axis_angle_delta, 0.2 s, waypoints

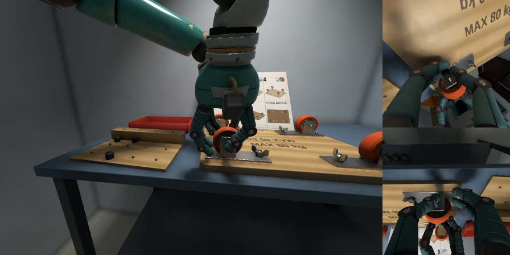R 429 -13 60, 34 0 -94, -4 100 -1, 22, tips 0 -20 146, 12 19 146, -12 19 146. L 521 -36 61, -25 -27 -93, -41 -84 36, 5, tips 0 15 146, 12 -2 144, -12 -14 146. Base. Camera 190 12 157, 96 12 -25, 13 -99 0

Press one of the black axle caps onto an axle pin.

right position: 0.4 -0.1 -0.2; rotation: 0.45 0.26 -0.85 0.1; thumb: 0.0 0.0 0.0; index: 0.0 0.1 0.0; middle: 0.0 0.1 0.0
left position: 0.0 0.0 0.0; rotation: -0.05 0.84 -0.54 0.1; gripper: 0.0; thumb: 0.0 -0.4 -0.2; index: 0.0 0.0 0.0; middle: 0.0 0.7 -0.3
base: 0.0 0.0 0.0
